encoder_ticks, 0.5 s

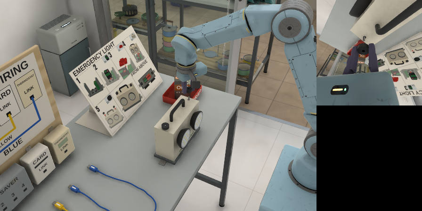R joints 5 22 11 97 -25 72 17, 547 31 200, 0 0 -100, 50 87 1, 25. Torso joints 457. Camera 115 893 928, 42 -65 -64, -86 -51 -4
2103,2295,2175,3151,1769,2871,2245,25,457

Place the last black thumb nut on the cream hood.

2125,2314,2201,3181,1769,2815,2276,13,457
